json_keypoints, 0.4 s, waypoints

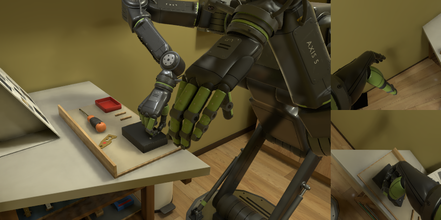R 418 -97 34, 0 0 -100, 95 32 0, 0, tips 18 36 106, 19 55 108, 6 45 65, -10 42 58, -22 42 52. L 558 225 265, 0 0 -100, -100 0 0, 96, tips 15 12 123, 21 -106 124, 4 -106 125, -13 -107 122, -28 -104 102. Base. Camera 833 482 470, -55 -71 -44, -80 60 2
{"right": {"points": [417.7, -96.6, 153.9, 408.1, -100.3, 33.9, 427.1, -93.8, 33.8], "thumb": [17.9, 36.1, 105.7], "index": [18.7, 54.9, 107.9], "middle": [6.4, 44.7, 65.3], "ring": [-10.1, 42.2, 58.0], "little": [-22.1, 41.5, 52.5]}, "left": {"points": [558.3, 225.2, 385.1, 500.0, 225.2, 265.3, 616.0, 225.2, 265.0], "thumb": [15.0, 12.0, 123.1], "index": [21.1, -105.6, 124.2], "middle": [4.0, -106.2, 125.3], "ring": [-12.5, -106.9, 121.5], "little": [-28.1, -104.4, 102.2]}, "base": [0.0, 0.0, 0.000]}

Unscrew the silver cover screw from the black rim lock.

{"right": {"points": [419.8, -96.8, 153.5, 414.0, -103.9, 33.5, 426.4, -88.3, 33.6], "thumb": [18.5, 44.6, 101.7], "index": [20.4, 46.4, 102.9], "middle": [6.4, 44.7, 63.5], "ring": [-10.1, 43.3, 56.3], "little": [-21.8, 41.7, 51.8]}, "left": {"points": [558.2, 224.7, 385.1, 499.9, 224.8, 265.3, 615.9, 224.9, 265.0]}, "base": [0.0, 0.2, 0.000]}
